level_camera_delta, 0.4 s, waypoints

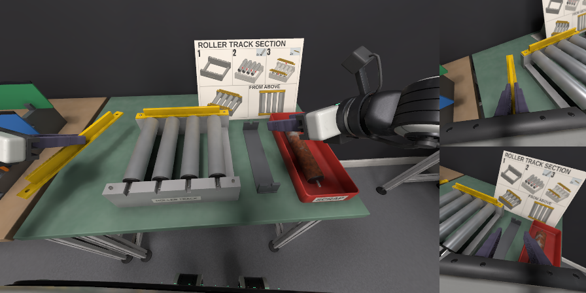R 169 278 330, -29 65 70, 92 0 39, 61. L -408 332 319, 22 67 71, 96 -1 -29, 9. Base. Head 2 49. Camera 1254, 0 75 66, 100 0 0

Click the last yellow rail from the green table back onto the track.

L540465484501525500491 B500500500
